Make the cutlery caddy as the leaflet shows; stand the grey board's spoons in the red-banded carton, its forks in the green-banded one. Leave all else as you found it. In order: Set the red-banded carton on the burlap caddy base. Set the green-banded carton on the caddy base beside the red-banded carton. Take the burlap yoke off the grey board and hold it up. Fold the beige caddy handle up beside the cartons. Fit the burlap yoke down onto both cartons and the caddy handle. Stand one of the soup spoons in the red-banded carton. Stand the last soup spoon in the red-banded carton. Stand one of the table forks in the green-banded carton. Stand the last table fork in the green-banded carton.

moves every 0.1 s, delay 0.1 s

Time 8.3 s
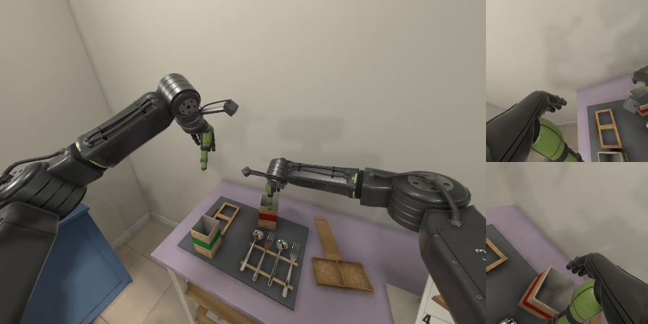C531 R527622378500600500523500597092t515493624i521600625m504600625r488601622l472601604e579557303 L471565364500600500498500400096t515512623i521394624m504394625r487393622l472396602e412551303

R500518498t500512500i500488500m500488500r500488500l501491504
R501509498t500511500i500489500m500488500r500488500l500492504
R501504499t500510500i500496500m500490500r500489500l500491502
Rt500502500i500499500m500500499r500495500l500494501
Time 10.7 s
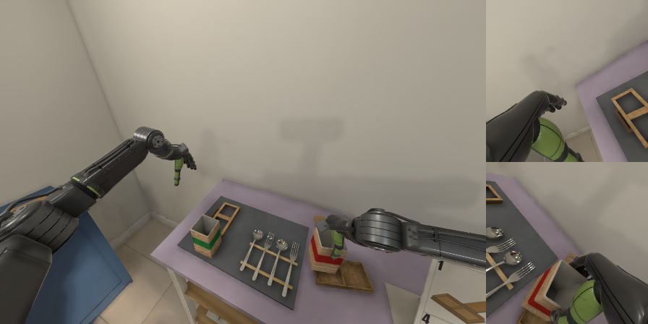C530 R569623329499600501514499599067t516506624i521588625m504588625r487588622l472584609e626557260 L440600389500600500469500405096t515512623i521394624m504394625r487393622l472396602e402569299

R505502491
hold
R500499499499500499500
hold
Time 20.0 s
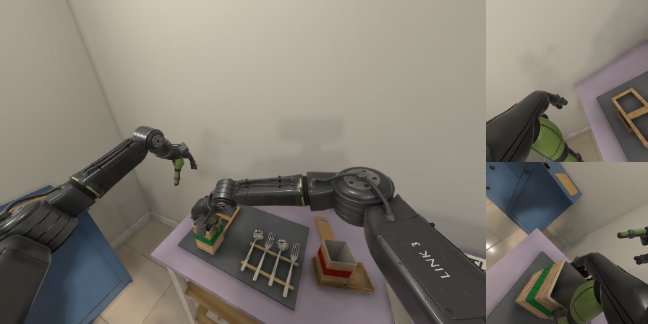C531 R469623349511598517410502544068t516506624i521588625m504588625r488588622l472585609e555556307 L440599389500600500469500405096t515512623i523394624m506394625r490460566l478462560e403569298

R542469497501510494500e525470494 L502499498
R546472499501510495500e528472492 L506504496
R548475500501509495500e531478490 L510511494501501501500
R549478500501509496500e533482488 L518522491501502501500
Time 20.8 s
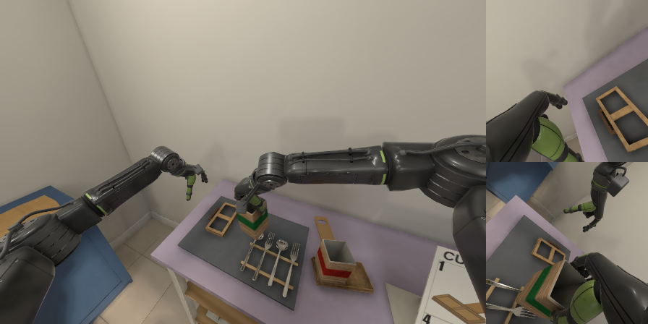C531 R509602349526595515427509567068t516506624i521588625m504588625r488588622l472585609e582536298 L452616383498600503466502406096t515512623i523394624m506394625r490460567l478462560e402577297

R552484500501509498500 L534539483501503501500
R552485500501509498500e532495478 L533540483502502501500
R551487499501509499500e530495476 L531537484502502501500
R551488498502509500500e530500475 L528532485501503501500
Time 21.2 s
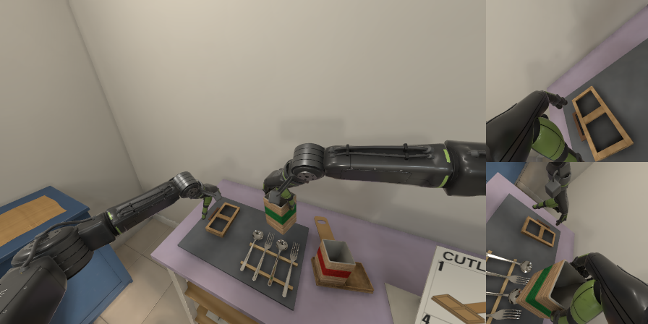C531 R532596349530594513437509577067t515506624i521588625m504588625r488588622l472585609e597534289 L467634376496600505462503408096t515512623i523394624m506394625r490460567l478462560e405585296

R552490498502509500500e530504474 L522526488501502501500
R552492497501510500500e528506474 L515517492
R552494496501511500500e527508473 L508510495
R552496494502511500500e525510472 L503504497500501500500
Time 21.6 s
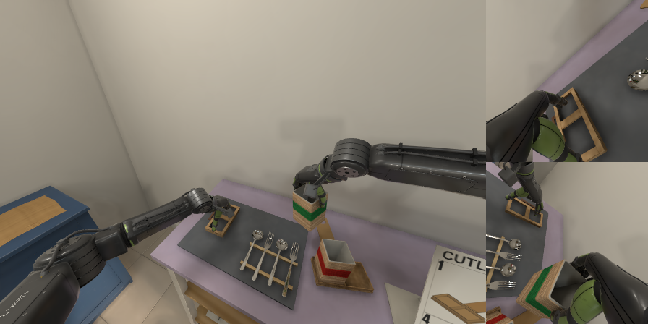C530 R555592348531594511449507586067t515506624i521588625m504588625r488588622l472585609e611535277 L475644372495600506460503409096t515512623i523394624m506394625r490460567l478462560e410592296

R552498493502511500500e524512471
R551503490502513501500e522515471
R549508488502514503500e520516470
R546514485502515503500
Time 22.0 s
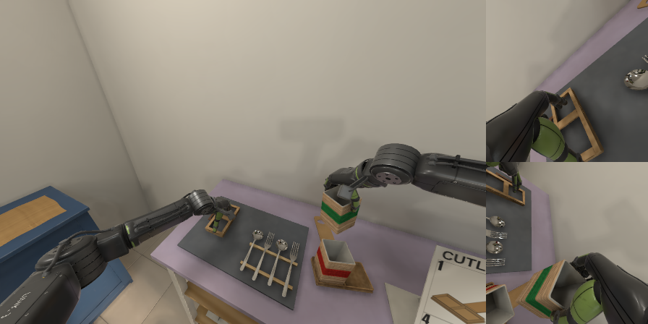C530 R578593345531595508466503594067t515506624i521588625m504588625r488588622l472585609e622540263 L476645372495600506459503409096t515512623i523394624m506394625r490460567l478462560e410592296

R542520481501516503500
R533529476501517504500
R523535473501517505500
R512538471501515505500
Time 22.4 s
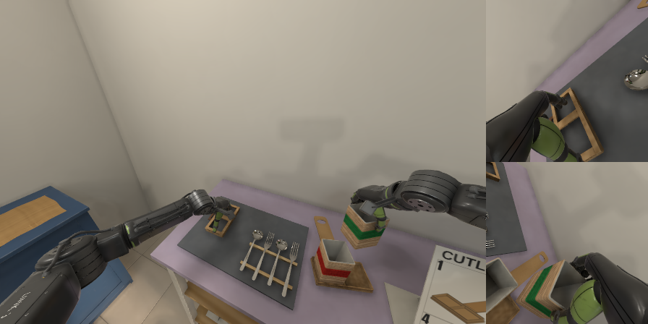C530 R595604336526597503490499600067t515506624i521588625m504588625r488588622l472585609e629550249 L475645372495600506459503409096t515512623i523394624m506394625r490460567l478462560e410592296

R504538472501514505500
R498533476500511504500
R494526481499508502500
R494517487500505501500
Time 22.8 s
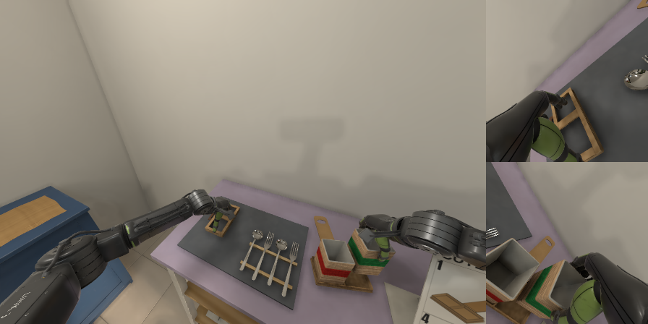C530 R597620325519598500509498600067t515506624i521588625m504588625r488588622l472585609e632557241 L475645372495600506459503409096t515512623i523394624m506394625r490460567l478462560e410592297

R496510492500503501500
R498504495 L500499499
hold
hold
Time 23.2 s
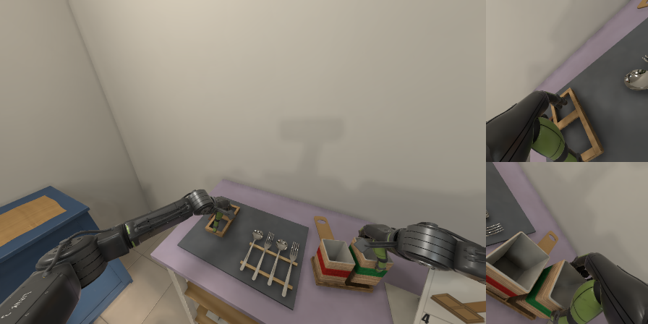C530 R595625322518598499513499599067t515506624i521588625m504588625r488588622l472585609e632559241 L476645372495600506459503409096t515512623i523394624m506394625r490460567l478462560e410592297

hold
hold
hold
R497498500
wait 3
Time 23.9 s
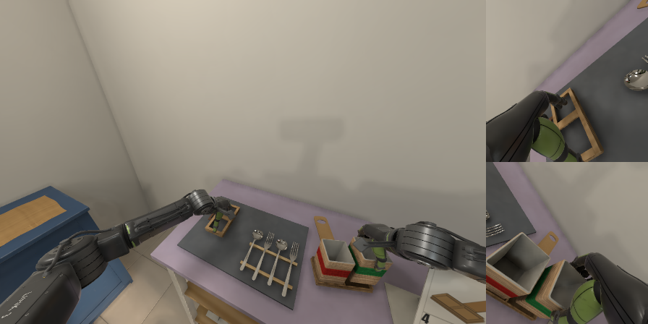C530 R595625323518598499513499599067t515506624i521588625m504588625r488588622l472585609e632558242 L476645372495600506459503409096t515512623i523394624m506394625r490460567l478462560e411592297

R496501498500500501500
R493504498
R494506498501499501500
R496507499
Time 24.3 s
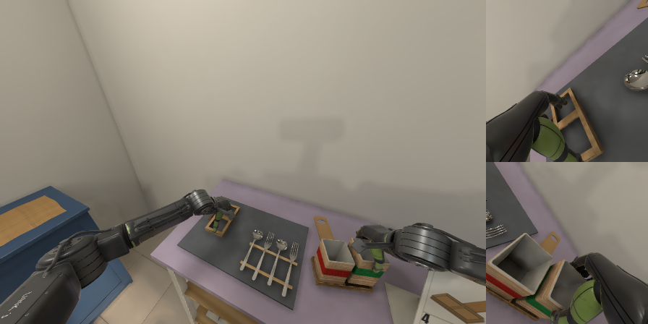C530 R593626323517598499513499599067t515506624i521588625m504588625r488588622l472585609e632558242 L476645372495600506459503409096t515512623i523394624m506394625r490460567l478462560e410592297

R497508499
R497508499
R498506499
R499504499
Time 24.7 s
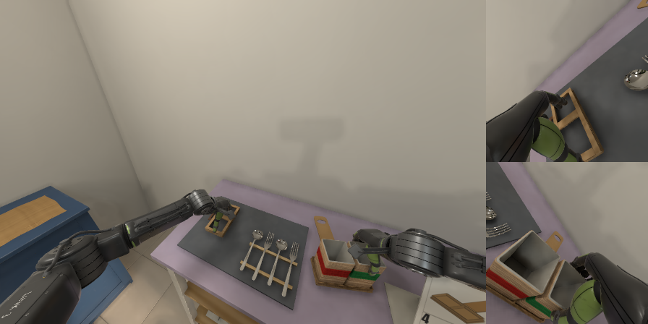C530 R592630323517599500512498599067t515506624i521588625m504588625r488588622l472585609e631559244 L476645372495600506459503409096t515512623i523394624m506394625r490460567l478462560e411592297

R499502499e500504502
hold
hold
hold
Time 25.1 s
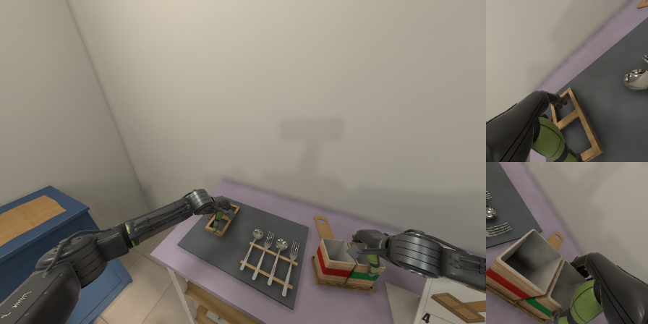C530 R592631323517599500512498599067t515506624i521588625m504588625r488589622l472585609e631560244 L476644372495600506459503409096t515512623i523394624m506394625r490460567l478462560e411592297

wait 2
Rt500509500i500495500m500497500r501499500 L498503499
R499498499t500499500i500499500m500499500r500499500 L497508499
R499493499t500498500i500502500m500502500r500502500l500502500 L497513498
R499485499t500497500i500504500m500504500r500505500l500505500 L498515498t500495501i500508501m500506500
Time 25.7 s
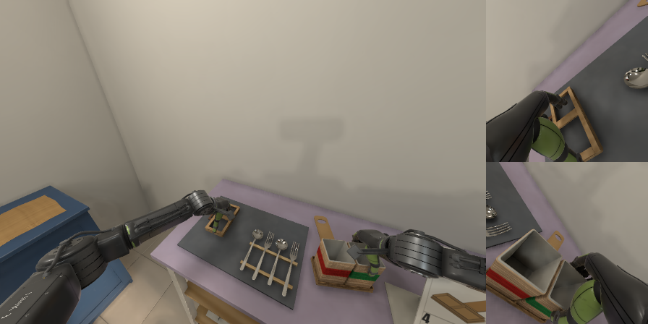C530 R592631323517599499512498599069t515504624i521588625m504589625r488589622l472585609e631560244 L475646372495600506459503409096t515512623i523394624m506394625r490460567l478462560e411593296

R499476499t500491500i500511500m500511500r500511500l500511497 L498512499t500488501i500513501m500512500
R499470499t500489500i500511500m500510500r500510500l500511496 L499507499501499500500t500492501i501507500m500512500
R499476499t500493500i500506500l500508496 L499503499t500499500i501499500m500505500
R499485499l500504499 Lt500493502i500503501m500501500r500500499
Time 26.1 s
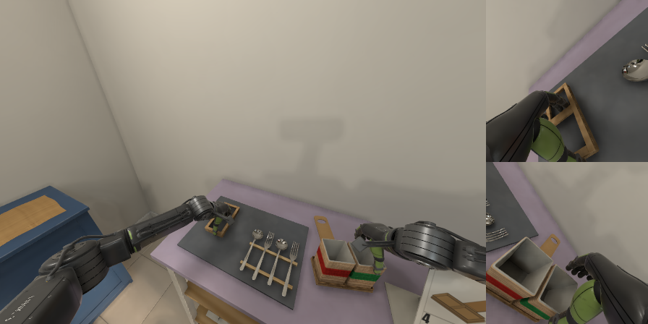C530 R592622322517599500512498599089t515495624i521599626m504598626r488599622l472596606e632559241 L475651372494600506459504409090t515507623i524402625m506402625r490460567l478462560e411595295

R499492500t500501500l500501500 Lt501487502i499507501m500503500r500500497l501499498
Rl500499501 Lt501481502i499509501m500507500l501499497
Rl500501500 Lt501481502r500500497
Lr500500497l501500497
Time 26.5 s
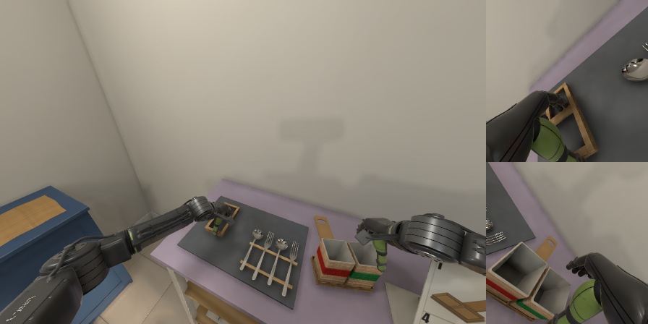C530 R592618323517599500512498599092t515493624i521600626m504600625r488601622l472599605e632558241 L475652372494600507460504409089t515506624i524403625m506402625r490460564l479461558e411596296

Lt501483502r500500497
Rt500499500i499501500m500494500r500499500 L499501499r500500497l500500498
Rt500498499i497503499m500472493r500481499l501493503 Lr500500497l500500498
Rt500496499i495504498m501450472r501451483l503468503
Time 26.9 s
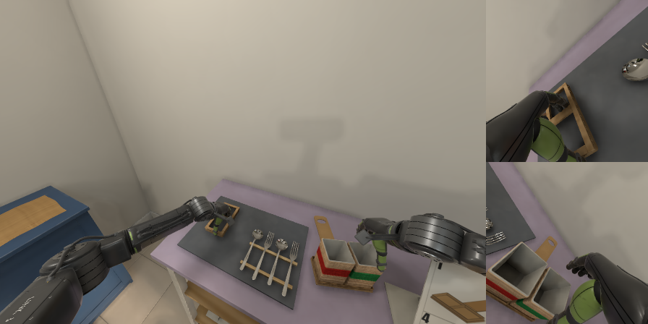C530 R592618323517599500512498599092t515493624i521601626m504599625r488601622l472599605e632558241 L475652372494600507460504409088t515505624i524403625m506402625r490460561l479461555e411596296

Rt500496499i495504498m502454457r502445459l507443483 Lr500499497l500499498
Ri497503499m499474462r502465448l505451458
Ri498503499m501492478r501489464l503477456
Rt500499500i499500500m501499491r501499486l500497474 Lm500507501r499499499l500499499
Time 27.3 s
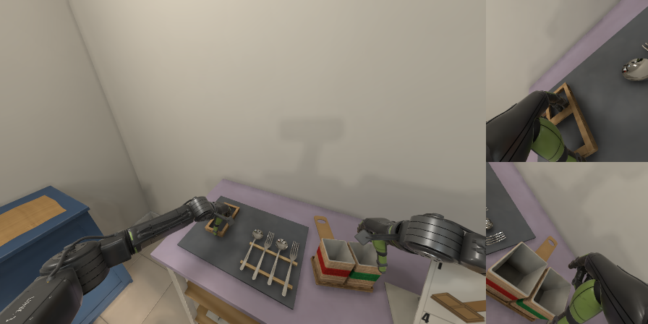C530 R592618323517599500512498599072t515488623i516606624m505545584r489541582l479541588e632558241 L475652372494600507460504409088t515505624i524403625m506402625r490459557l479460552e411596296

Rm501500496r500500496l500501492
Rl501500498
R499499500t500506502i499490502m500500499r500500499l501501497 L499500499r500498499l500499499
R499498505t500512502i500483500 L499494499
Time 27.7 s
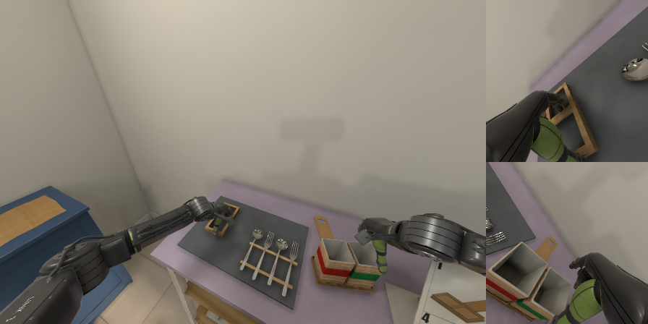C530 R592618323517599500512498599071t515488623i515605624m506543575r490540566l479538562e632558241 L475652372494600507460504409088t515505624i524403625m506402625r490459557l478459551e411596296

R499497513499500501500t500512501i500485497 L500487498500501500500e498491503
R499497525t500510499i500488489 L504474495500504500500
R499498536499501501500t500508495i501488484 L509464490500508500500
R498502543499501500500t500510489i501489487 L517462482500513500500
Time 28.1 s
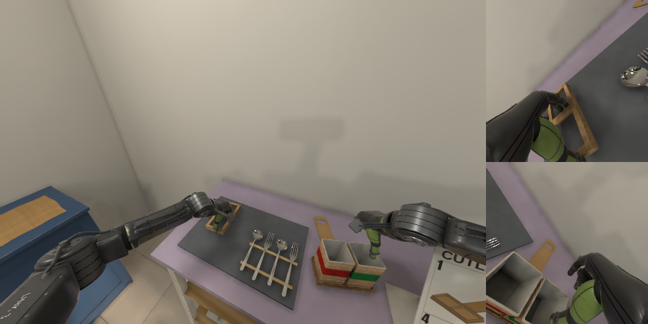C530 R592618331515599498512500599046t515502624i515583617m506544575r490540566l479539560e631557247 L476645371494600507456504410087t515505624i524402625m506403626r490457556l478458551e410593296

R497505547t501512484i502490494 L525464477501516500500
R496511547500500499500t501510487i501491499 L530469473500517500500
R496517546500500498500t501511492i501495499e475499546 L533472471500518500500
R496522543500500497500t501509497i500496499 L534475470500518500500
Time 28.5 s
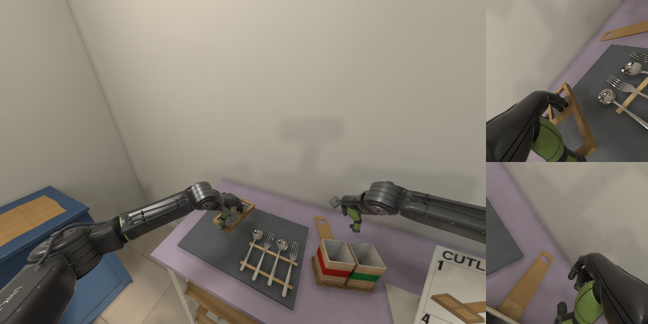C530 R591622352516599496513502599025t516517608i517570608m506544575r490540566l479539560e624554265 L488630360496600509436504424087t515505624i524402625m506403626r490457556l478458551e409587298

R496526541501500496500t500504499i500498500 L534477469499517500500
R497531537501500496500t500501500 L534478469499517500500e514488510
R497533535501500496500t500501500 L532479470499517500500i500509501m499507500
R498535532502500496500t501504500 L526481474500514500500
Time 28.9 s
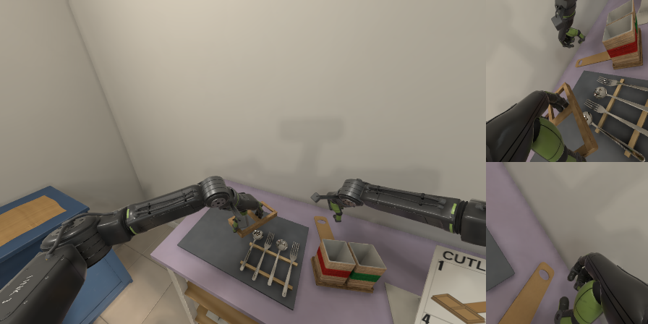C530 R590635370521598495514502599017t517523606i517568608m506543574r490540566l479539560e612558282 L504621347498600509418503443087t515505624i524402625m506403626r490457556l478458551e414583301

R498535528502500496500t500501499i500498499 L520485480500511500500
R499530522502500496500t500503499i501495498m500500498r500500498l500500498 L513489486499507500500
R499524517502500496500t500501500i500499500m500500499r500499500l500500499 L507493491499504500500
R499516511t500503499i500497499m500500499r500500499l500500499 L503496495i499512502m500502500
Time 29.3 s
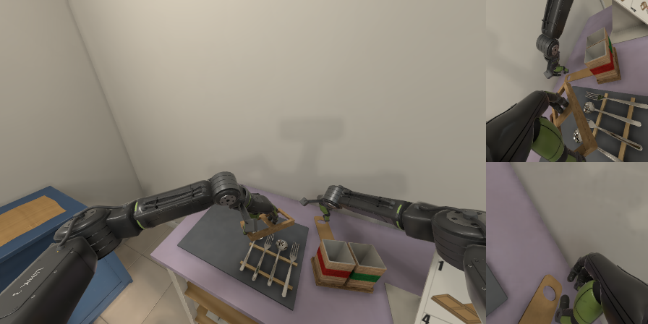C531 R590650382526597496514500599013t517526606i518565607m506543573r490540565l479539559e599568292 L512615340498600509410502456085t515504624i524401625m505406625r490457556l478458551e419580304

R499509506t500500501i499503501m500500501r500500501l500500501 L500498498500501499500
hold
hold
hold
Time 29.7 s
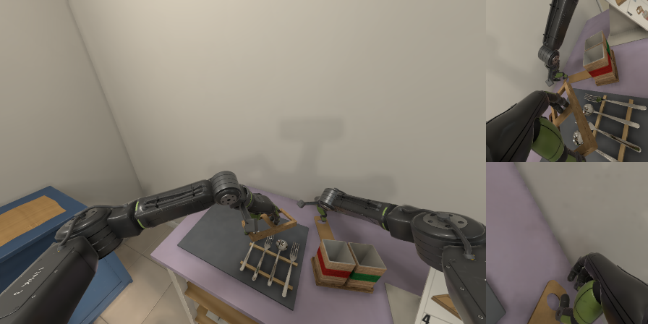C531 R590654385527596497514499599013t517527606i517567608m506543574r490540566l479539559e594573295 L513615339499600509410503457077t515499625i524407626m505406625r490457556l478458551e419580304

Lt500491500i500504500m501506500
R499499499 Lt500494499i500503499m501506499
Lt499510499i500494499m501498500r500502507l501503506
Lt499513499
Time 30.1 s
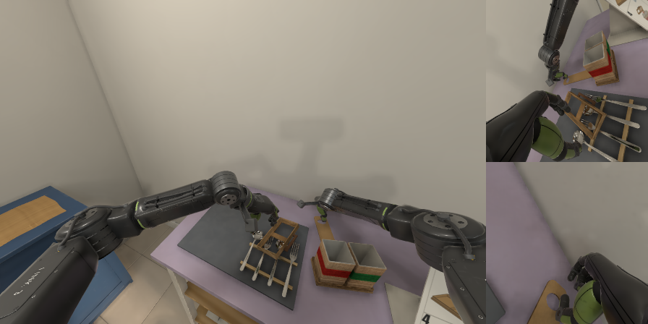C531 R590654385527596497514499599013t517527607i517567608m506543574r490540566l479539560e594573295 L513615339499600508410503457056t516485625i523415626m506413625r490457556l478458551e419580304

hold
Lm500499500r500500502l500500502
Lt500507500i500494500m500495500r500500502l500500502
R494496497500498500500 L498498500498500499500t500514498i500486499m500486500r500500502
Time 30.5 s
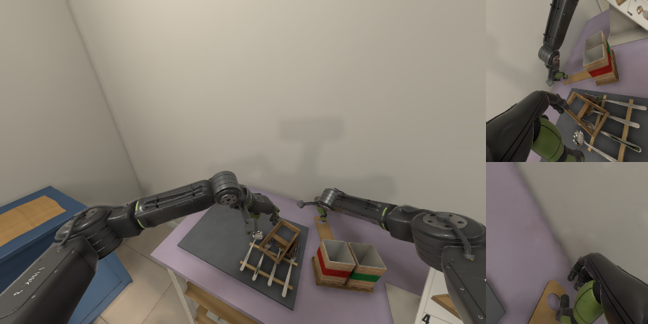C531 R590654385527596497514499599013t517527607i517567608m506543574r490540566l479539560e594573295 L513615339499600508410503457076t515499625i524407626m506407625r490459563l478461557e419580304

R487494494500495501500 L496498501496499498500r500500502l500500502
R479490491500491502500 L492497502493498495500
R472487488500486503500 L489496504489497493500r500501501l501500501
R469486485499483504500 L487496505487497492500r500501501
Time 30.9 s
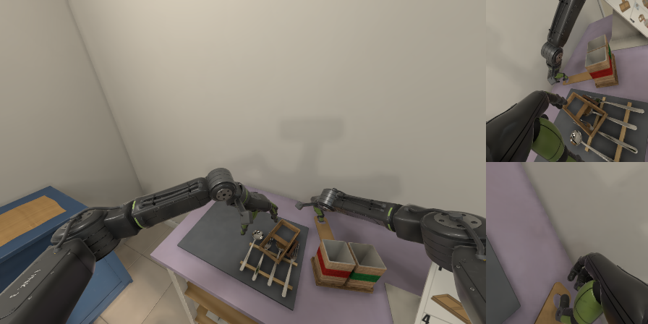C531 R583651382525597500503499600014t517527607i517567608m506543574r490540566l479539560e596571294 L511614340504600500411504455096t515512623i524394624m507394626r490459565l478461559e418581304

R471487484499482504500t500495500i500504500 L486496506486496491500
R474489485498482504500t498487505i498515507e508489495 L486496506485496491500
R476490485498482505500t499483513i498524517 L486496506485496491500
R478490485498482505500t499475516i499532513 L486497506485496491500
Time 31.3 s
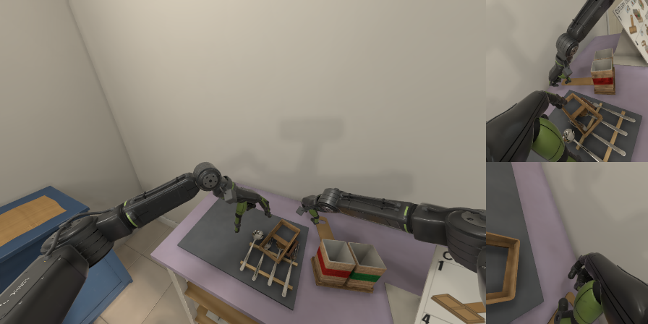C530 R571646376519598504476501597027t516518610i516578613m506543574r490540566l479539560e602566291 L506612342518596479414505449096t515512623i524394624m507394625r490460566l479461560e414583301

R479490485497482505500t500473510i500522506 L486496506485496491500
R478491485497482505500t502480503 L486497505484497491500
R476491485497482505500t499491499i500502500 L486497505485497491500
R475491486497483505500 L487497505485496491500
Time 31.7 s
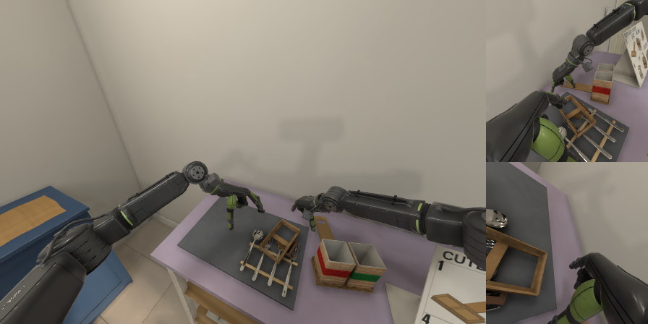C530 R561643370511599505450501587071t517489623i515606624m506543574r490540566l479539560e605564288 L500611344533585458418504443096t515512623i524394624m507394625r490460566l479461560e412587299

R474491486497483505500 L487497505485496492500
R476492487497485505500 L486498505485496492500
R478492489498488504500 L486498505485496491500
R484494493499492503500 L488498504485497491500
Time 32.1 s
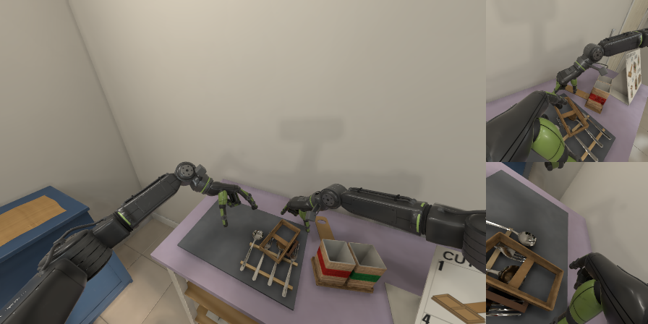C531 R550639365503600502431500572071t515488623i515606624m506543574r490540566l479539560e606565288 L495610347546568443422501437096t515512623i524394624m507394625r490460566l479461560e412590298

R490496495499495502500 L490498503486497492500
R495498497 L494498502488497493500
R498498498500499500500 L497498501490497494500
L499498500493498496500
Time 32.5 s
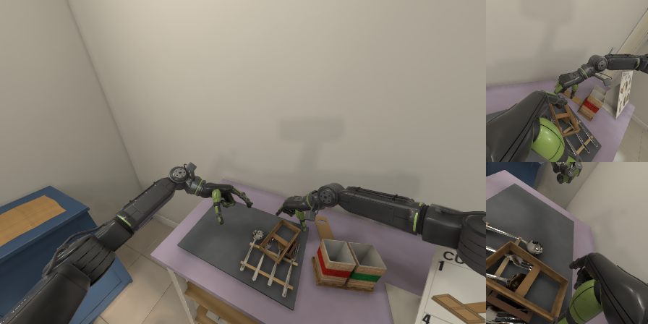C531 R546638363500600501426499567071t515488623i515606624m506543574r490540566l479539560e605567288 L492609348557549434425498434096t515512623i524394624m507394625r490460566l479461560e413593297

L500498499496499498500
L500499498498500499500
R500499499
hold
